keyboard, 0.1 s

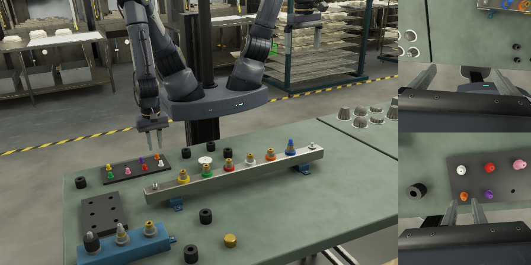R -200 552 1123, 0 100 0, -94 0 -34, 27. L 355 251 1233, 0 100 0, -94 0 -35, 110. Base. Camera 1437, -3 41 91, 100 7 0

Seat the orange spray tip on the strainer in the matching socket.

R> f8
